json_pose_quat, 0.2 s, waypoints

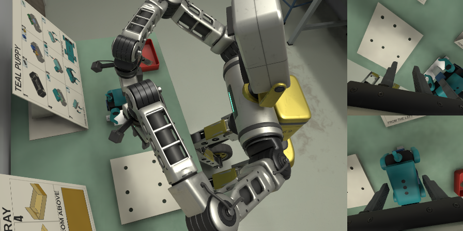R 437 -69 135, 0 0 -100, 17 -99 0, 78. L 402 117 185, 1 1 -100, 50 -86 0, 36. Base. Camera 423 457 888, -15 -50 -85, -99 10 11
{"right": {"position": [0.437, -0.069, 0.135], "rotation": [0.001, -0.996, -0.086, -0.002], "gripper": 0.078}, "left": {"position": [0.402, 0.117, 0.185], "rotation": [0.002, -0.965, -0.261, -0.004], "gripper": 0.036}, "base": [0.000, 0.000, 0.000]}

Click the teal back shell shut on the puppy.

{"right": {"gripper": 0.080}}
